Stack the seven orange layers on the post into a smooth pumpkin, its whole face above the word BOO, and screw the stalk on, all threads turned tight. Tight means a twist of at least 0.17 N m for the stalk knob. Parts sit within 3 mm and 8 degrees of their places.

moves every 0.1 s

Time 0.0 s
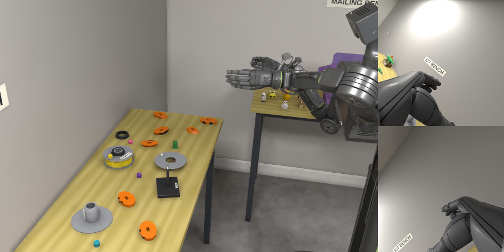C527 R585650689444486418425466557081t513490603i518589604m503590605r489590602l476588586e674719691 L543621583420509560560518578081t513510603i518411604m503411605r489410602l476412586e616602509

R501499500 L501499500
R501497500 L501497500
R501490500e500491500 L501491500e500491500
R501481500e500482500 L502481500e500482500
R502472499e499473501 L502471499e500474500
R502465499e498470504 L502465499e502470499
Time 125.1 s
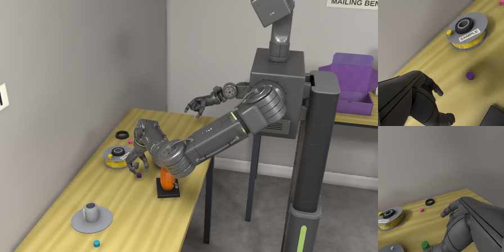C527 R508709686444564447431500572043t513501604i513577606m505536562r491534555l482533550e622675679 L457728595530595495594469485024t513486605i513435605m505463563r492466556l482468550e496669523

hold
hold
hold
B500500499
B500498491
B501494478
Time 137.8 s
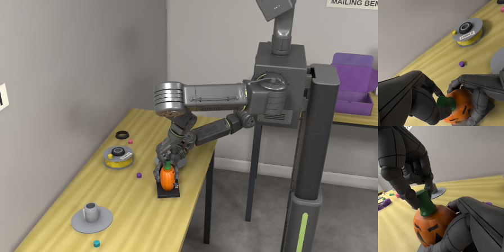C527 R484735594510547412401500488057t513503605i518573605m503573605r489573602l477570592e569700667 L484718594517598496598483498007t513474604i513447605m506462553r491464547l481465543e490626535

Rt500499500i500499500m500500499r500494500 L501500501500576500500e514521444
Rt500512500i500494500m500497500l500499500 L501499500500579501500e513510456
Rt501526497i500488499m500495499r500498500 L502499500501581501500e510501470
Rt502536494i500483498m500491499r501496500 L503500501502580500500
Rt502533494i499482498 L502500501502572500500
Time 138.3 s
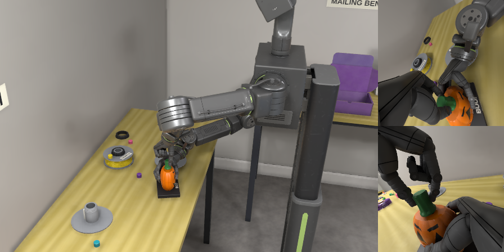C527 R484735594510547413401500488053t513506605i518571605m503571605r489569602l477569592e569701667 L484718594506598482548481414007t514473604i513446605m506462553r491464547l481465543e495629519

Rt501534493i499480497m500489498l500497500 L500499501502561500500e494472521
Rr500495499 L499499501502553501500e498498506
Rl500498500 L499499501501556501500e502529493
L501500500501565500500
L502500499500574499500
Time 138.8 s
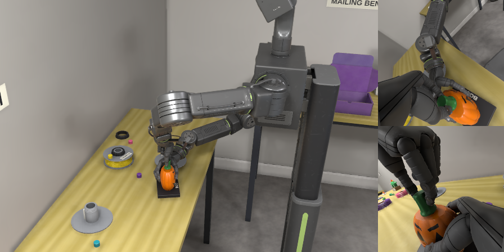C527 R484735594510547413401500488052t513506605i517571605m503571605r489569602l477566592e569701667 L483718594491598483471481406007t515473604i513446605m506462553r491464547l481465543e494629522

L502500499501579498500
R501500501 L503500500500581498500e493520533
L503500499500582498500e491507542
L502500499500582499500t500473488l500500499e490496550
R501500501 L502500499500582499500e491485554
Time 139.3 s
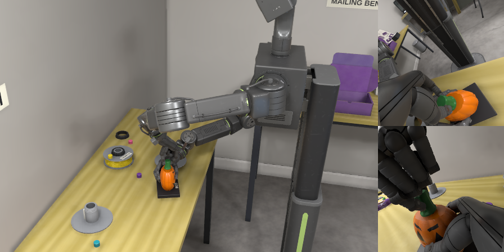C527 R484735594510547413401500488052t513506605i517571605m503571605r489569602l477566592e569701667 L484718595482598500404482480006t515473604i513446605m506462553r491464547l481465543e491636532

R501500501 L501500499499582500500e493481555
L501500499499581500500t501474488i505528487e496476553
L500500499498576501500e499476546
L500500499498567500500
L500500499498554500500e501487525
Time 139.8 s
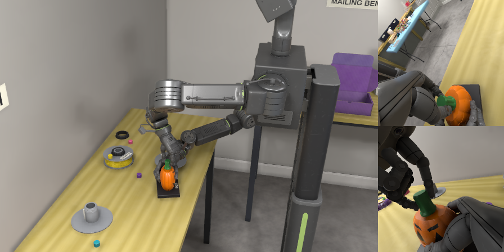C527 R484735594510547413401500488052t513506605i517571605m503571605r489569602l477566592e569701667 L484718595491598516434482573007t515473604i513446605m506462553r491464547l481465542e489628550

Re500500499 L500500500499541500500
L500500500499527500500t500475489i505527488
hold
hold
L501500500500502501500
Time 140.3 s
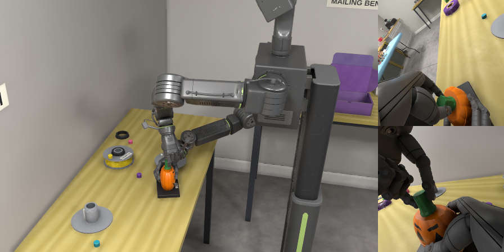C527 R484735594510547413401500488052t514506605i517571605m503571605r489569602l477566592e569701667 L484718595498599517465484592007t514473604i513446605m506462553r491464547l481465542e489626553

Lt501476490i505526488
hold
Rt500534492 Lt501479491i504523490
Lt500490497i502511497
Lt500500499i500499500
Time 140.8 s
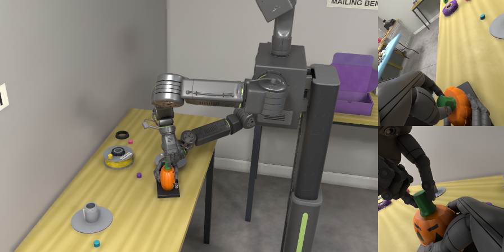C527 R484735594510547413401500488052t513506605i518571605m503571605r489569602l477566592e569701667 L484718595497599517466483593007t513474604i514446605m506462553r491464547l481465542e489625553

Lt501501500
Lt500501500i499498500
Lt501501500i500498500
Lt501503500i500496500
Lt500505500i500495500m500501504r500501504l501501503
Lm500500505r500501503l501503503
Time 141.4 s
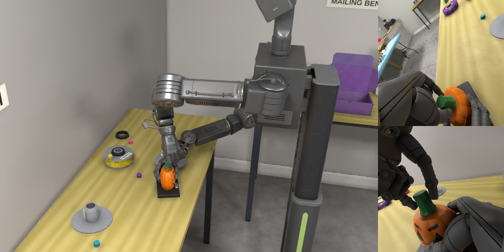C527 R484735594510547412401500488052t513506605i518571605m503571605r489569602l477566592e569701667 L484718595497599517466483593015t513479604i513440605m506463555r491465549l481465544e489626553

Rt499533493i500480497m501490498 Li499499500m500500505r500502506l500501504
Li500501500m500500505r500500503l500501502
L501499500500492501500m500501504r500500503
R501500500 L501499500500482503500m500500502r500500502l501500501e500499499
L502499500501469505500m500500502l501500501
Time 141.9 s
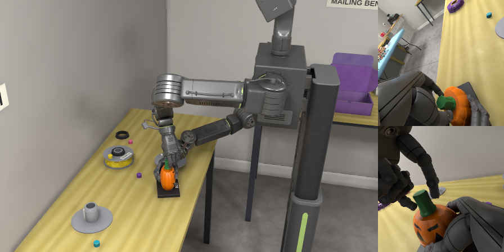C527 R484735595510547413401500488052t513506605i518571605m504571605r489569602l477566592e569701667 L484718595494598517457482589017t513481604i513440605m506463561r491466554l482467547e489626553

L502500500503459505500r500500502
L503500500504447506500l500500501e499503479
L503500500505436506500r500500501l500500501
L503500500504428507500l500500501
L502500501503424507500l500500501
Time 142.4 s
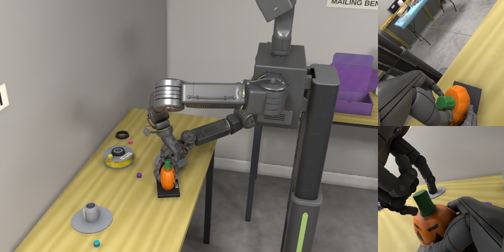C527 R484735595510547413401500488052t513506605i518571605m504571605r489569602l477566592e569701667 L484718595474596509410473534017t513481604i513440605m506463562r491466555l482467548e489626545

L502500502502422506500l500500501
L501500503501421503500l500500501e502504469
L500499503501421501500e503504470
L499499503500421500500e505507470
L498499502500421500500l501500501
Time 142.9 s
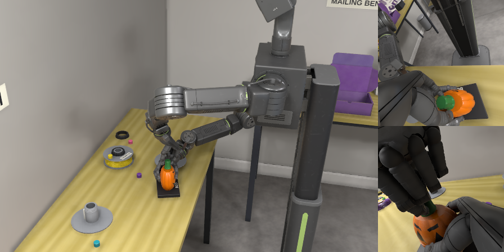C527 R484735595510547413401500488052t513506605i518571605m504571605r489569602l477566592e569701667 L484718595476595479427468439017t513481604i513440605m506463562r491466555l482467549e490627534

L499499502501421499500e505504474
Re499502500 L498499502501421499500e506505475
L499499501501421499500e507512476
L498499501501421500500
L498499500501420500500e505513485
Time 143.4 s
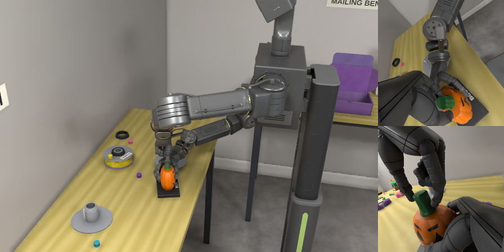C527 R484735595510547413401500488052t513506605i518571605m504571605r489569602l477566592e569701667 L484718594506595468517468407017t513481604i513440605m506463562r491466555l482467550e493630525

L497500500501420501500
L497499499501420501500e503518495
L497499499501420501500
L498499498501420501500e499515508
L499499497500420501500e496509516
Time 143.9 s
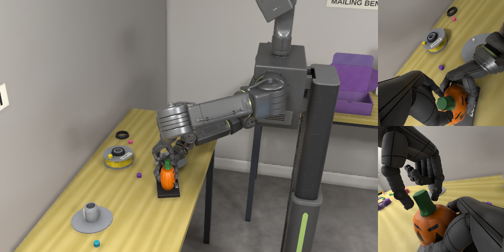C527 R484735595510547413401500488052t513506605i518571605m504571605r489569602l477566592e569701667 L484718594530595490590468469017t513481604i513440605m506463562r491466555l482467550e494636522

L500499497500420501500e491491530
L501500497499421500500e489479538
L502500497499421500500e489473543
L502499497499426500500e491473541
L503499497498434501500e494479535
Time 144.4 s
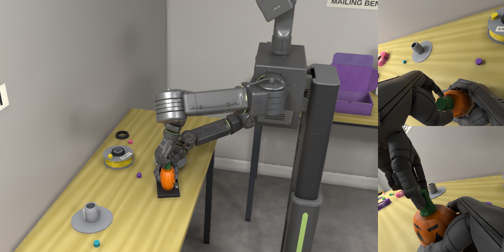C527 R484735595510547412401500488052t513506605i518571605m504571605r489569602l477566592e569700667 L484718595524595521572468561017t513481604i513440605m506463562r491466555l482467550e490631534

L502499497498447500500e497482529
L502499498498460500500
L501499499499474500500
hold
L501499499500494500500
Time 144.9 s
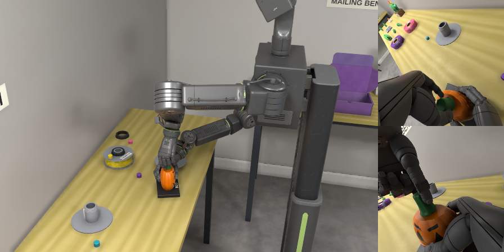C527 R484735595510547413401500488052t513506605i518571605m504571605r489569602l477566592e569701667 L483718594513595528539469587017t513481604i513440605m506463562r491466555l482467550e489627542

hold
hold
hold
Lt500498500i500503500
Lt500496500i500504500
Li500504500
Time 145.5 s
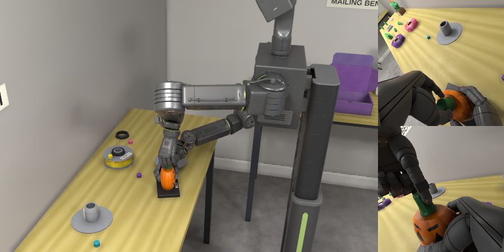C527 R484735595510547413401500488052t513506605i518571605m504571605r489569602l477566592e569701667 L484718594512595528538469587013t513479604i513443605m506463562r491466555l482467550e489627541

Lt500497500i500504500
Lt500502500i500504500
Li500504500
Lt500496499i500503499
Lt500490498i501508497m500500498r500500498l500500498
Lm500500497
Lt500492499i501507498r500500498
